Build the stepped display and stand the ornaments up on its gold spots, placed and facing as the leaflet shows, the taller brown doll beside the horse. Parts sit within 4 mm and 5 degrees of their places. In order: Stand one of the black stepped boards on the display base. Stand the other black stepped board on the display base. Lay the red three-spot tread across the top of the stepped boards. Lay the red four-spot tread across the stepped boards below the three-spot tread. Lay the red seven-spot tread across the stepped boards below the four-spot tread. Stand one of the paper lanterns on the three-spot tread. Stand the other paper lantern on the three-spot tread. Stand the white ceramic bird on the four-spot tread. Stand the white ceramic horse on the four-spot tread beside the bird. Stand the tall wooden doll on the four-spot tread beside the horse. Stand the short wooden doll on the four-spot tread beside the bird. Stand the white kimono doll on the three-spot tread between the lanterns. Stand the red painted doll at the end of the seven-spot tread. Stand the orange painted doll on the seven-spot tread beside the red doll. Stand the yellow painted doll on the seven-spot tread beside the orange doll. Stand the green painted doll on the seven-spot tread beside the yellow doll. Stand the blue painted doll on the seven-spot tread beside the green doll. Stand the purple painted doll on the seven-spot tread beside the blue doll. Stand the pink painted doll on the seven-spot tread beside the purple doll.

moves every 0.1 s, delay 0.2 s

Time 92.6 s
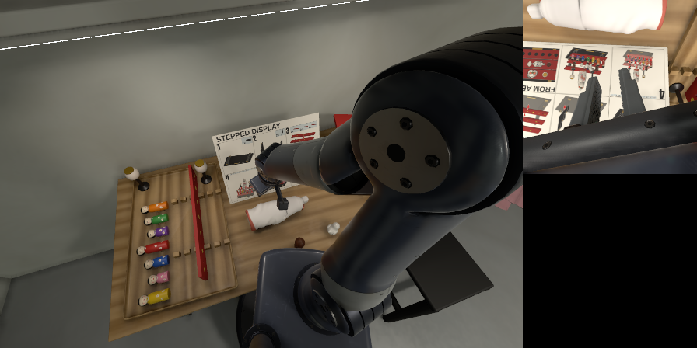C557 R500648334498597525416512447024e530524277 E506557

R447497497492508501500
R447500496493508501500
R447504495494508501500
R447508495494508501500
R448511494494508501500
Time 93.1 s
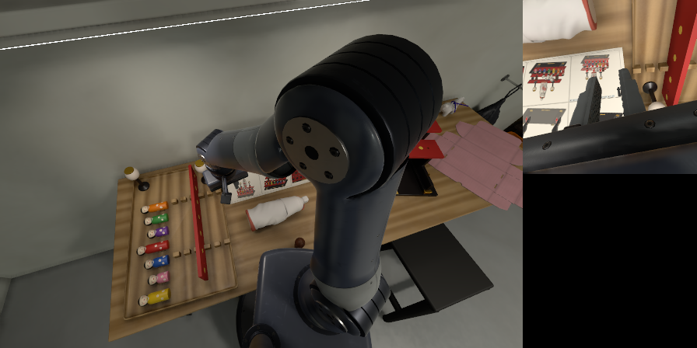C557 R473647331500599513409505459024e519528282 E506557

R450517492495507501500
R453523491495506501500
R460530492496506501500
R468536494497505501500
R482537496
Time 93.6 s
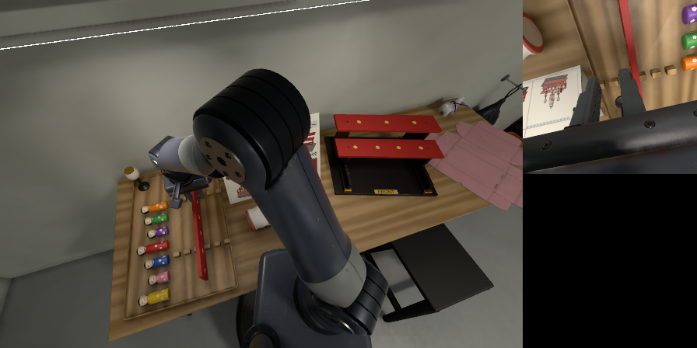C557 R444658326501600501404501473024e495542291 E506557

R494534499
R500525500500500501500
R501517500
R501508500
hold
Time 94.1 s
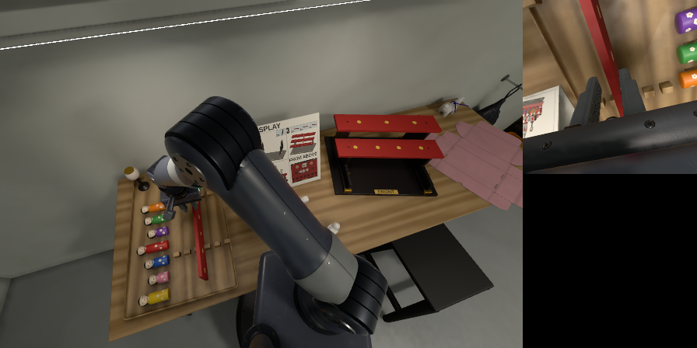C557 R438674325500600500403500475024e486552296 E506557

hold
hold
hold
R502500499
R503500500
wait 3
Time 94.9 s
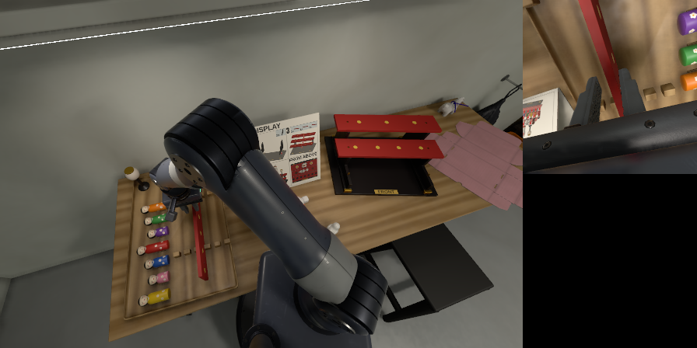C557 R439675325500600500403500475024e486552296 E506557

R501507498
R501514497
R501521498
R501525499
R501526499
R501523499
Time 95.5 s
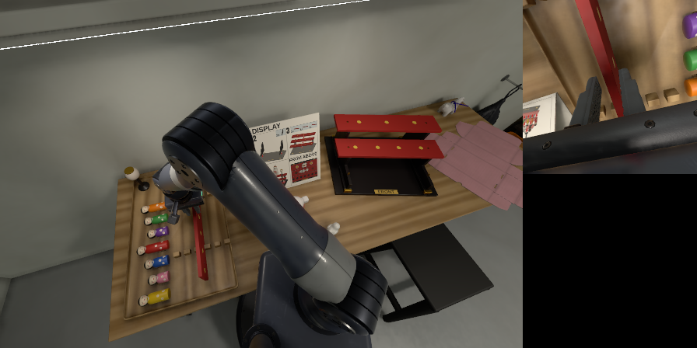C557 R439682325500600500403500475024e482557298 E506557

R501517500
R500512500
hold
R501501499
R501499500501500501476
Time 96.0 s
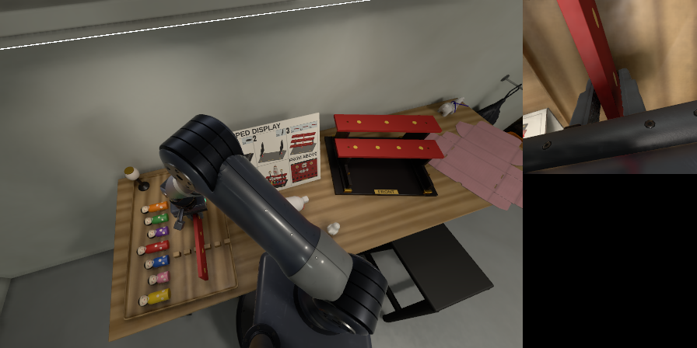C557 R439692324500600500403500475024e479563300 E506557

hold
hold
hold
hold
hold
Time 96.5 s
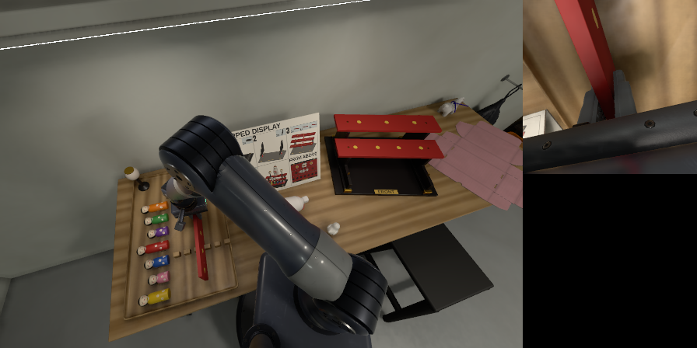C557 R439692325499600501403500475012e479563300 E506557

R501491499
R501483499
R500476500
R501470500501500501500
R503463500503498504500
R505457500506495507500
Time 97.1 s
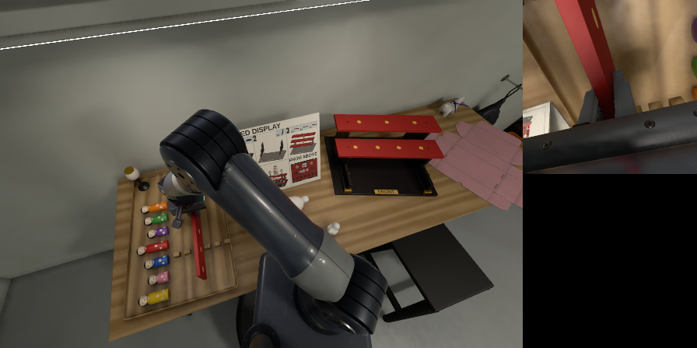C557 R439685325499600501403499475012e481559298 E506557

R510453501509494510500
R515451503511495512500
R521453506513496513500
R526456508513497513500
R532461511513500512500
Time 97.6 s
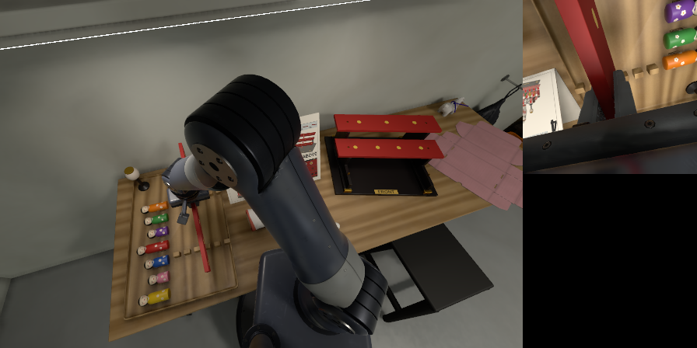C557 R445659326479596518407486465012e502536286 E506557

R537466514513503512500
R541471518512506511500
R545475521511509511500
R547481522509511511500
R549485523508512510500
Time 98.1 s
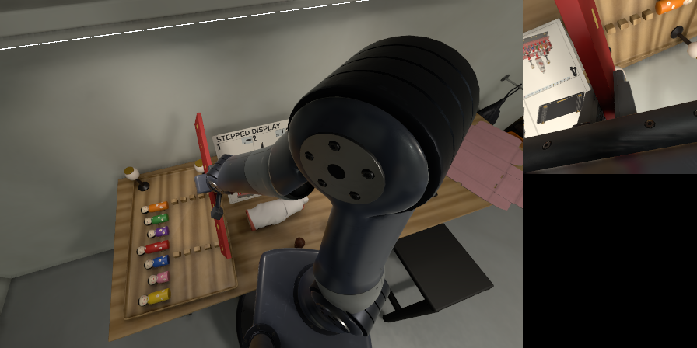C557 R465641335460582542410473467012e525525276 E506557

R551489523506514510500
R552491522505515510500
R553493521504515511500
R554495519503515511500
R555497517502515511500
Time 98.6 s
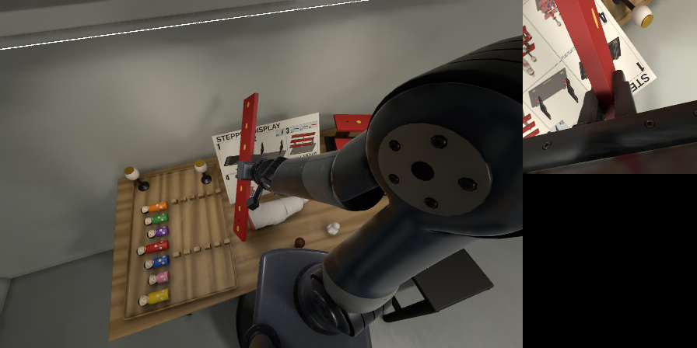C557 R489636346458569560410460484012e534523272 E506557

R554498515501514510500
R555499513501514510500
R557499511502513510500
R557499510503512509500
R557500510503511508500
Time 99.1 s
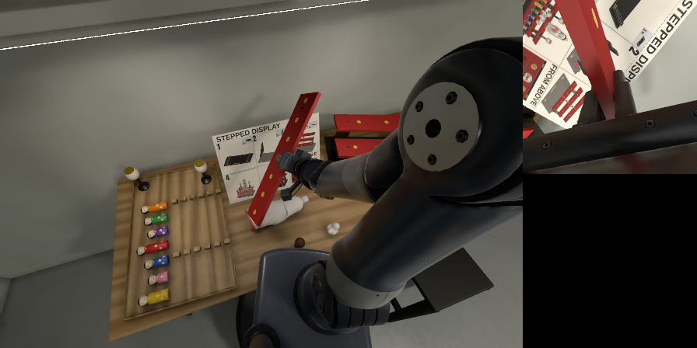C557 R518635354462558572419442504012e541523276 E506557

R556500510504510508500
R556499510504510508500
R556500510504510508500
R555501510505510508500
R556502511505510508500
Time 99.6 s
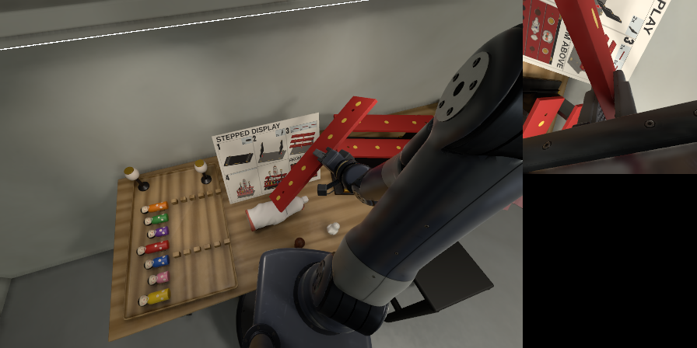C557 R551634359469546583432428515012e557527286 E506557

R555502512505510509500
R554503512506510510500
R554505512506510510500
R553507511506510511500
R554509511507510512500
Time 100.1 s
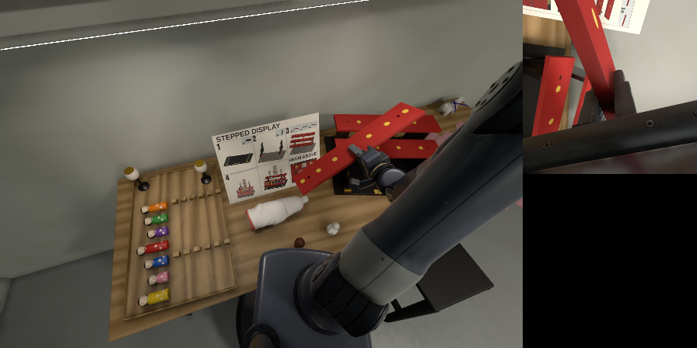C557 R581636366478533592449416518012e577536294 E506557

R553511510507509512500
R552512508507509512500
R551515507507510513500
R550519506508509514500
R548523505508509514500
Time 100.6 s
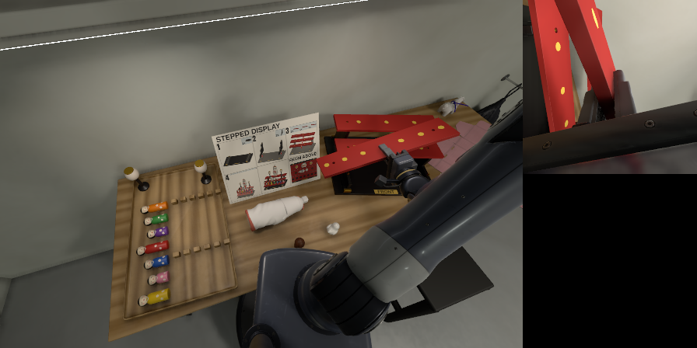C557 R610643372489517598474404514012e597553299 E506557

R546528503508508513500
R539533501508507511500
R531539500507506510500
R518543499504504506500
R506544499502502502500
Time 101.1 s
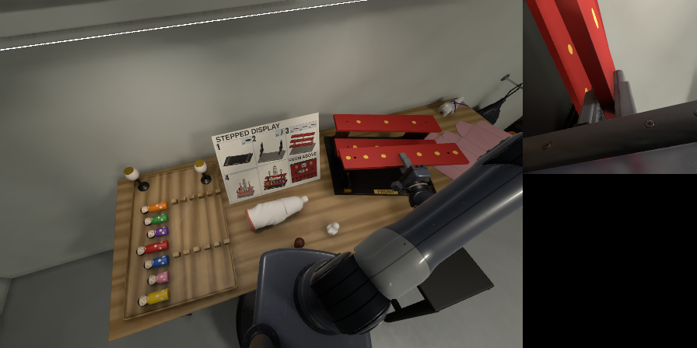C557 R632658373499502600497400502012e611572301 E506557

R500540500
R499532500
R499523499
R499515499
R499507500
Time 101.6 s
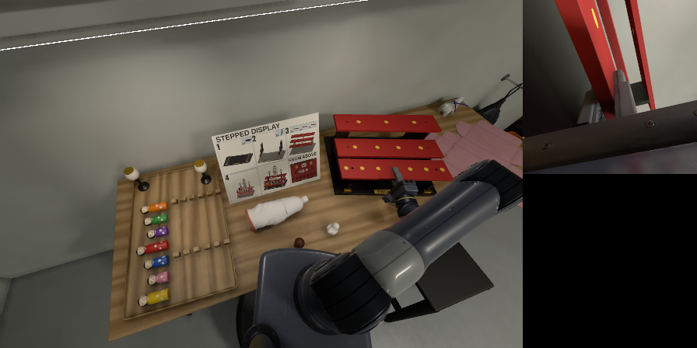C557 R635680373502499600501400499012e619598304 E506557

R499501500
hold
hold
hold
hold
hold
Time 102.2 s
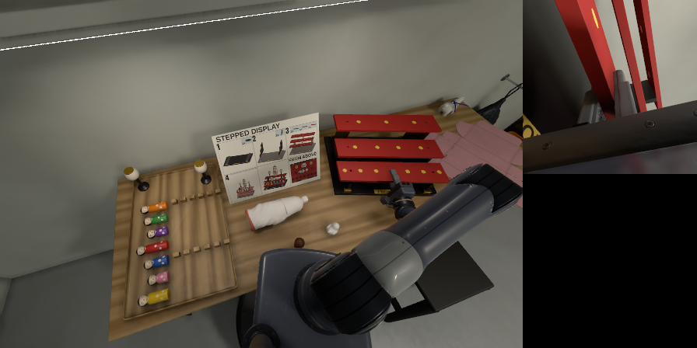C557 R635682373502500600501400500012e619600304 E506557

R498498499
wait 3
R499502501
R499505502
R499507501
R499507499
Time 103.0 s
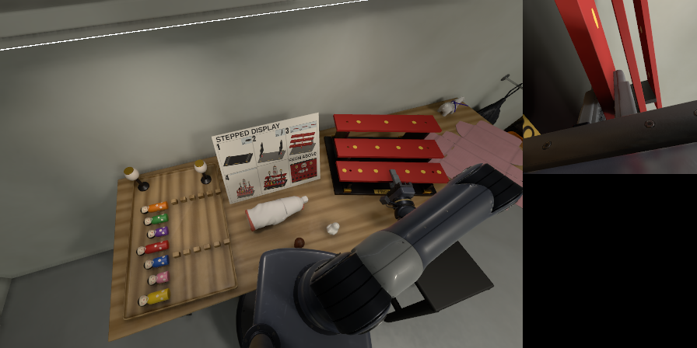C557 R635683373502500600501400500012e619600305 E506557

R499507499
R500506500
hold
R499500499
hold
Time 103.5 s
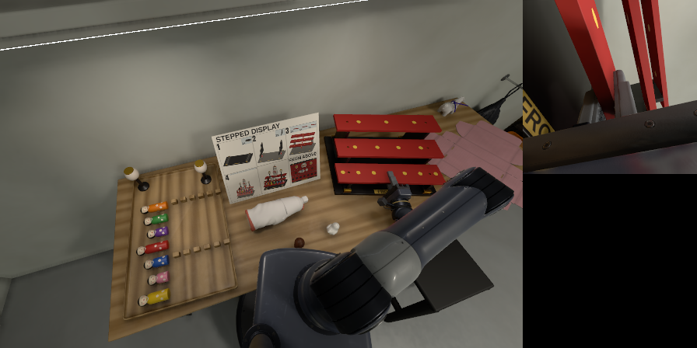C557 R635687374502499600501400499012e619605305 E506557

hold
R499500499500499500512
hold
R500499500500500500500
R500499500
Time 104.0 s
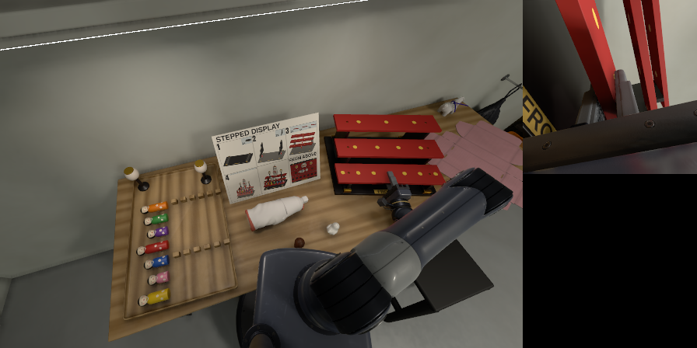C557 R635687374501500600501400500019e619605305 E506557

hold
R499499499
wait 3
R499499492
R499499483
R499499473
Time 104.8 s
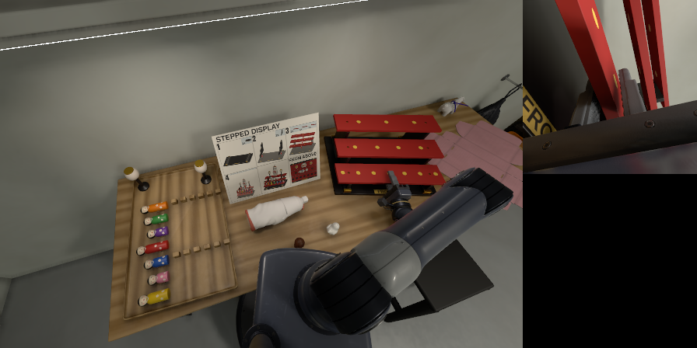C557 R634687373501500600501400500024e620605304 E506557

R499499465
R499500456
R499500450
R498499448
R498499446
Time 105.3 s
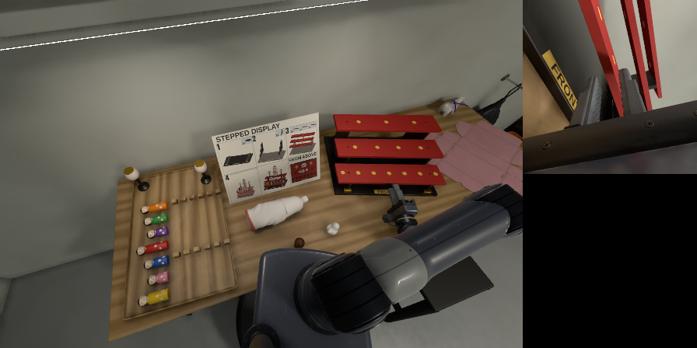C557 R634687355502500600501400500024e625603294 E506557

R499499445
R498499447
R496499451498500502500
R493498456495501504512
R487497466491503507500
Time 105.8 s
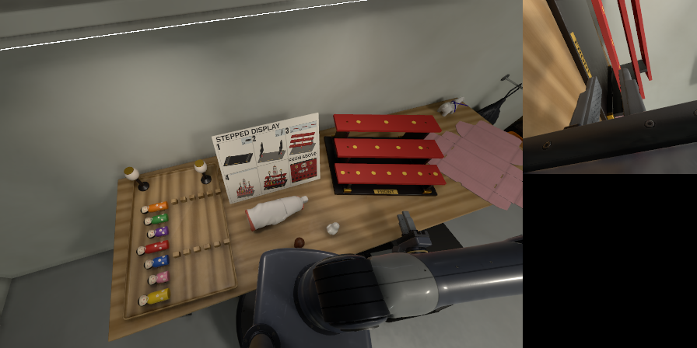C557 R634687326502500600501400500024e632603269 E506557

R480495477488504510500
R476493487486504511500
R474492494486503511500
R471489501485503511500
R468487506485503511500
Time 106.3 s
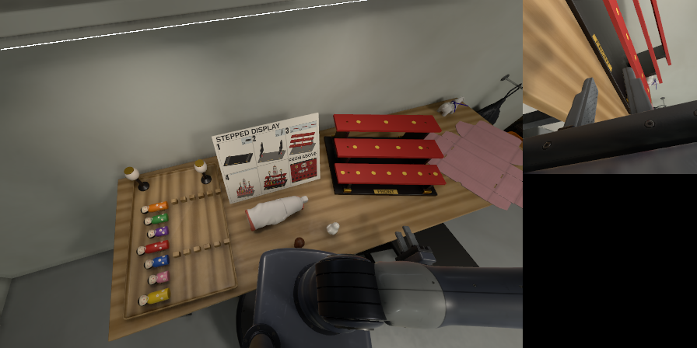C557 R625685312507521598518403519036e630591254 E506557

R464486513485502511500
R462485519485502510500
R460485524486501508500
R458484527487500507500
R457486527488500506500
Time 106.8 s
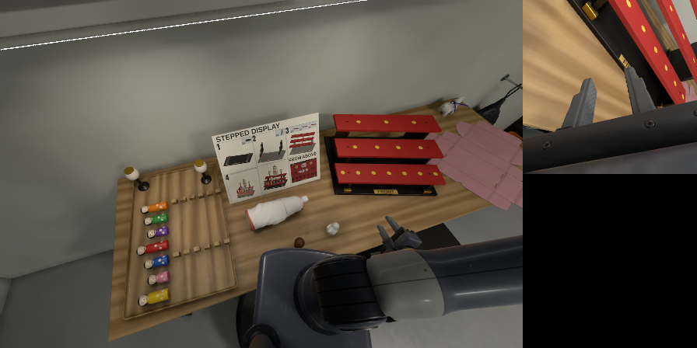C557 R606677318505548587537418543036e621568265 E506557

R456487526490501505500
R455488525492501504500
R453488523493500504500
R451489520494500504500
R450490517495501504500
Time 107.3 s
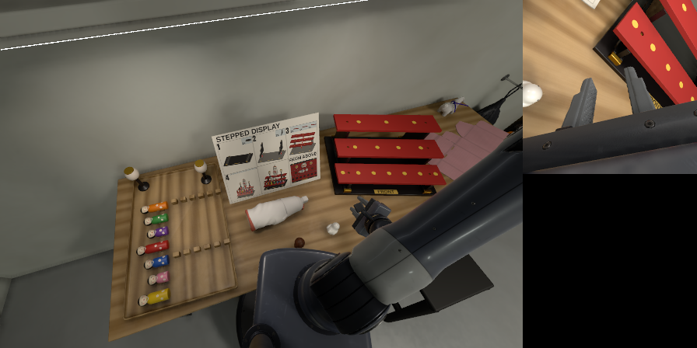C557 R579670333499566575546434559036e592548298 E506557

R450492514497501504500
R449493511498501505500
R449493508498502506500
R449494505498502506500
R449495502499502506500
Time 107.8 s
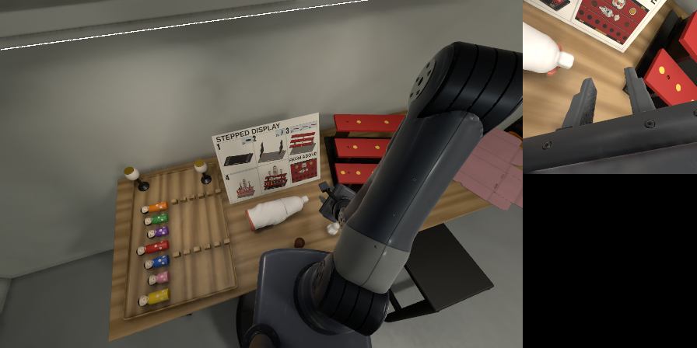C557 R554666340496571571552441562036e565541310 E506557

R448496500499503507500
R447496499500503508500
R448496499501503508500
R447497498502504509500
R447497497502505510500
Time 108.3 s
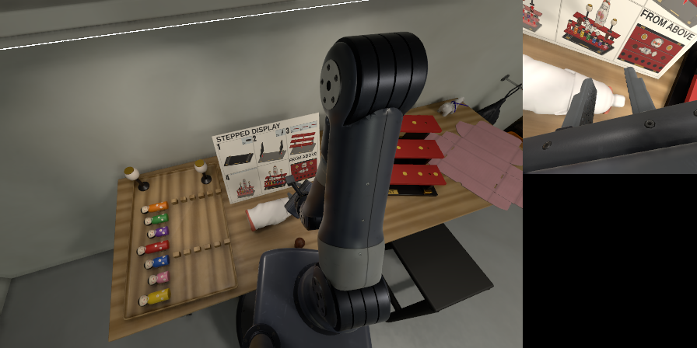C557 R526663341490571570563450559036e533538309 E506557

R446498497502506511500
R446499498503507511500
R447500498503507511500
R447501499503508511500
R447502501503509512500
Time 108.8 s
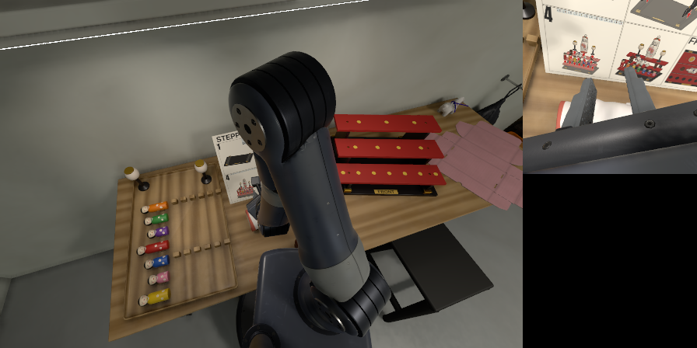C557 R497662339486565574578461549036e507539299 E506557

R449504503503510512500
R449506505503512512500
R449508507503512511500
R451511508502513511500
R453513510501514511500
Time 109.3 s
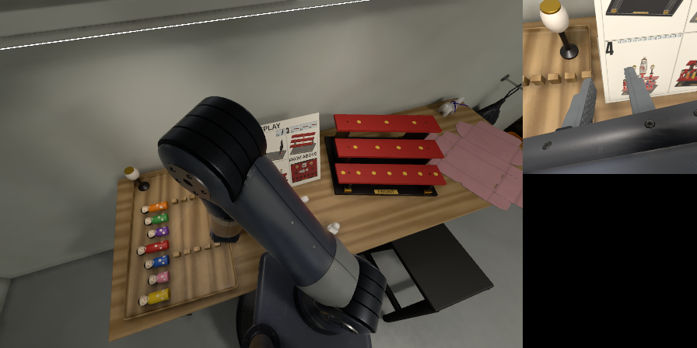C557 R467665341488558581593478530036e488546289 E506557

R455517515501514510500
R460521520500513509500
R468524526499511508500
R476525531499509507500
R487523531500505504500
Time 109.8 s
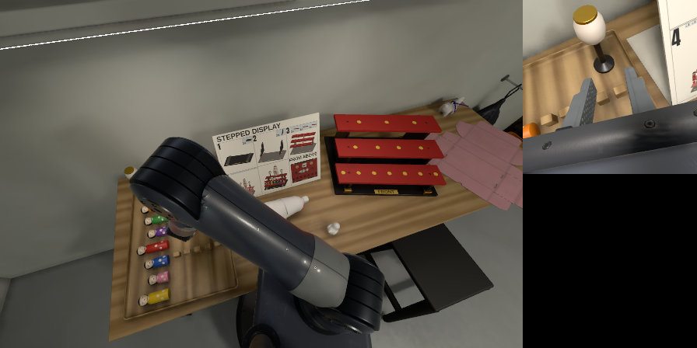C557 R441676351499556583600497503036e471565290 E506557

R496518528
R501513521
R502508514
R502503506
hold
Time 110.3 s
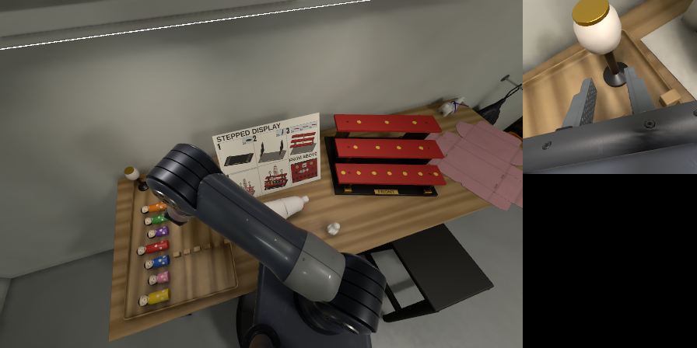C557 R438685363502556583600500498036e469575298 E506557

R501499500
hold
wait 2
R501500499
hold
hold
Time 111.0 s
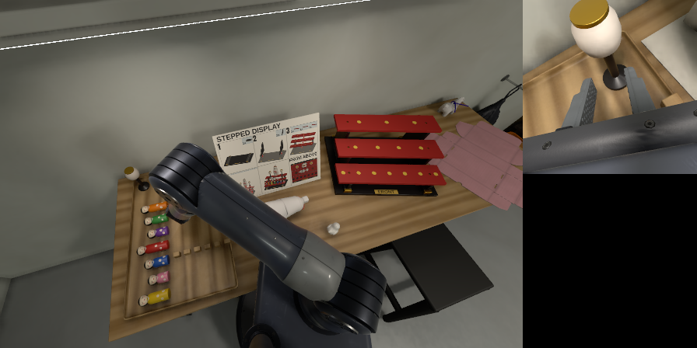C557 R438686364501556583600500498036e469577299 E506557

R502499500
hold
R501499500
R501501502
R501504508
R502507514500501501500
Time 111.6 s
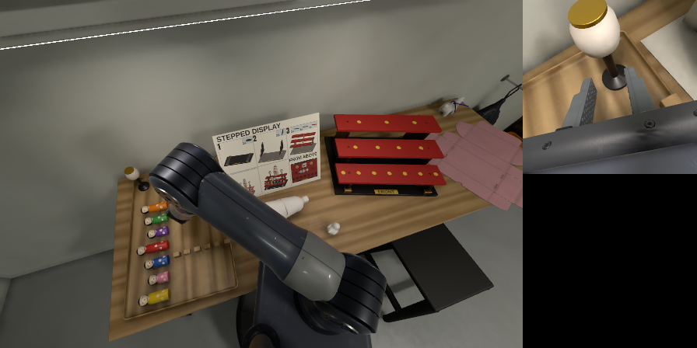C557 R438686364501556583600500499036e469577299 E506557

R502510518
R501512518
R501511516
R501509513
R501506510
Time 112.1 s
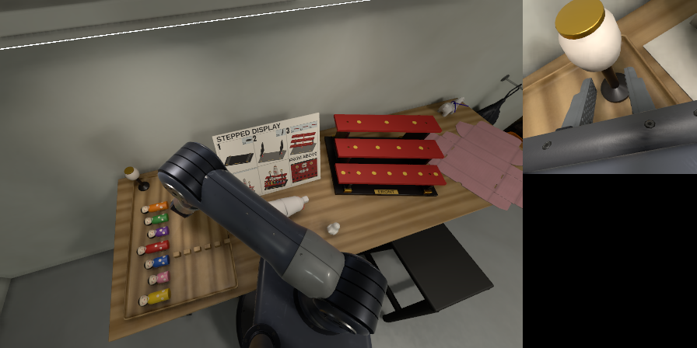C557 R438692373502556583600501498036e470584305 E506557

R501504506
hold
R501499500
R501499500500500500464
hold
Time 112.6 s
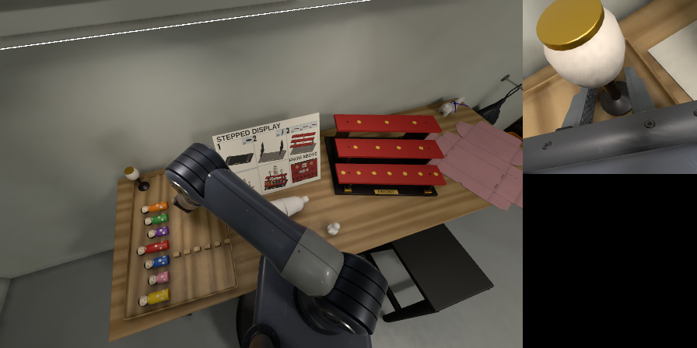C557 R438694377502556583600501498036e470586307 E506557

hold
R501499499
hold
hold
hold
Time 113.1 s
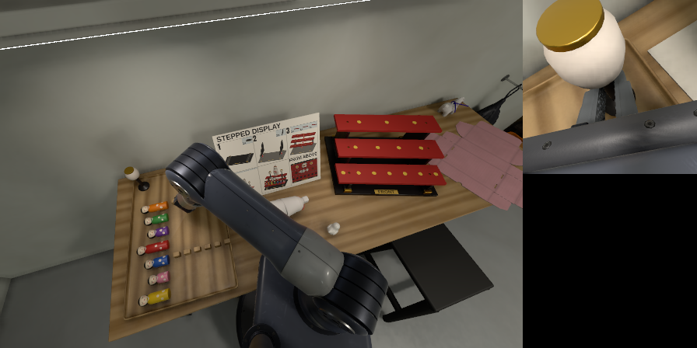C557 R438694377502556583600501498013e470586307 E506557

hold
R501491500
R501482499
R501476498499500501500
R501472496
R502465491499499501500
R504460485499498501500
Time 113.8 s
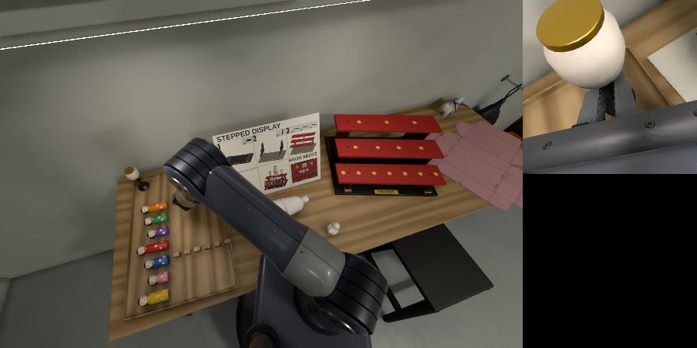C557 R439686376501557582600501498013e473577305 E506557

R508455480498498502500
R512455477497497503500
R518455475497497503500
R524456476498498502500
R530459479498499501500
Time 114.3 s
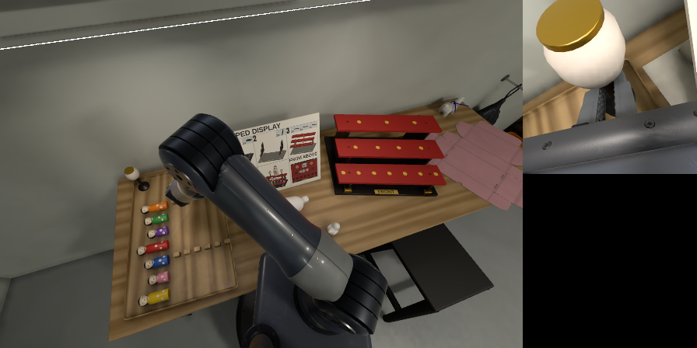C557 R443664367495559580600505502013e484553296 E506557

R535462482499499501500
R541466489
R545469495500501500500
R548472503501503499500
R549475509502504498500
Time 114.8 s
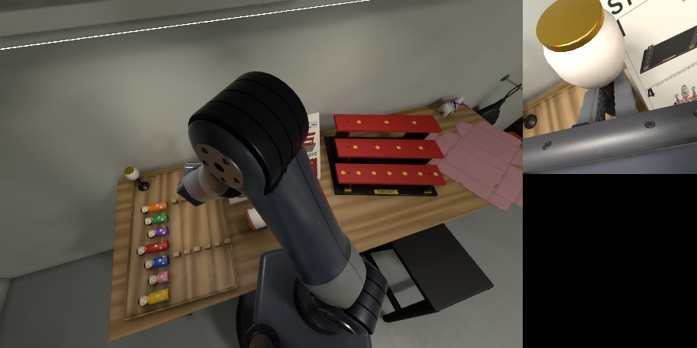C557 R458645358492561579600508505013e500537287 E506557

R550478514503505497500
R552479516503505497500
R551482518502505497500
R550483520502505496500
R551485522501505497500
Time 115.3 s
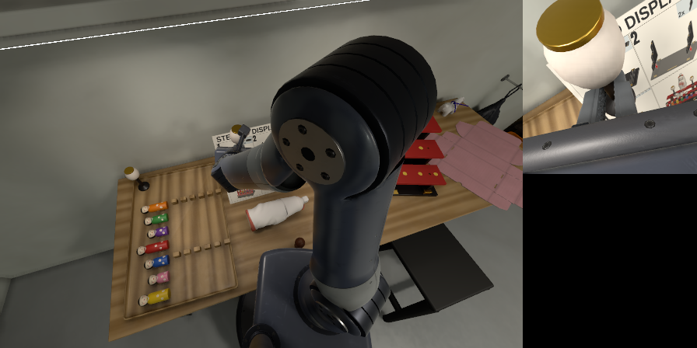C557 R485632363499558581600504498013e520528282 E506557

R550486522501504498500
R549487522500503498500
R549487522
R549488523499500500500
R548489523498498501500
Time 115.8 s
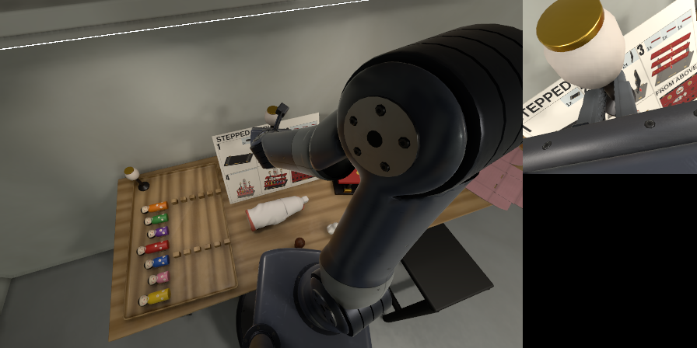C557 R514623377508557581600499491013e534524279 E506557

R547489523498498501500
R546490523499497501500
R542492522499497501500
R538493521500498501500
R538494521500498501500
